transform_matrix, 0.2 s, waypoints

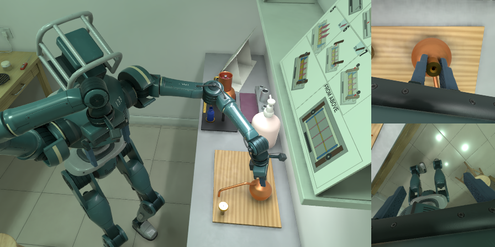R 329 -129 488, 0 0 -100, 0 -100 0, 110. L 633 349 109, 24 10 -97, 38 -93 0, 23. Base. Camera 871 -408 1117, -49 55 -68, 75 66 -1
right matrix: 1.000 0.000 0.000 0.329 0.000 -1.000 0.000 -0.129 0.000 0.000 -1.000 0.488; gripper: 0.110
left matrix: 0.894 0.380 0.238 0.633 0.367 -0.925 0.097 0.349 0.257 0.001 -0.966 0.109; gripper: 0.023
base: 0.000 0.000 0.000

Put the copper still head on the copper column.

left matrix: 0.894 0.381 0.237 0.633 0.368 -0.925 0.097 0.349 0.257 0.000 -0.967 0.109; gripper: 0.000
